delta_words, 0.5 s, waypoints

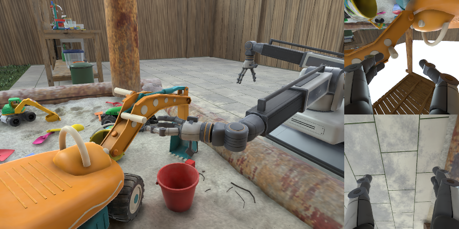R 547 333 1606, 0 100 0, -91 0 -42, 126, tips 0 -75 146, 12 74 147, -12 74 147. L -50 277 645, -94 0 34, -34 -15 -93, 76, tips 0 47 145, 12 -46 147, -12 -45 146. Camera 601, 0 35 94, 100 0 0

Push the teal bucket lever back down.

R right 0 L left 17 up 1 away 18 tipaway 0 close 20t500489500i500512500m500512500
